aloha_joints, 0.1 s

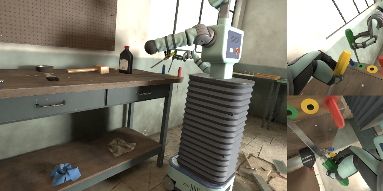R joints 22 14 7 110 121 -100 -134, 466 -98 1059, 68 72 14, -63 67 -39, 20, tips 12 22 104, 17 54 105, 3 54 105. L joints 57 49 -50 130 55 -76 87, 444 31 1052, 20 -36 -91, -85 40 -34, 20, tips 12 -22 104, 17 -54 105, 4 -54 105. Torso joints 286. Base. Camera -591 1349 1085, 68 -70 -23, -70 -71 9
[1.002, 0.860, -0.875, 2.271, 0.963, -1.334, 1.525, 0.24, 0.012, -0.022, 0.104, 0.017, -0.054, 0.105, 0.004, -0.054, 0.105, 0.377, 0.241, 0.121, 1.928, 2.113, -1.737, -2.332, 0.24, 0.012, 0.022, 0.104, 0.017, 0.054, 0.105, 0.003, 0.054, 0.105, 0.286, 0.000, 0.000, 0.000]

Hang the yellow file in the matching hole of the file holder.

[1.002, 0.860, -0.875, 2.271, 0.963, -1.334, 1.525, 0.06, 0.014, -0.041, 0.098, 0.016, -0.041, 0.101, 0.003, -0.048, 0.103, 0.380, 0.240, 0.116, 1.927, 2.105, -1.736, -2.327, 0.06, 0.014, 0.042, 0.098, 0.017, 0.043, 0.101, 0.004, 0.047, 0.102, 0.286, 0.000, 0.000, 0.000]
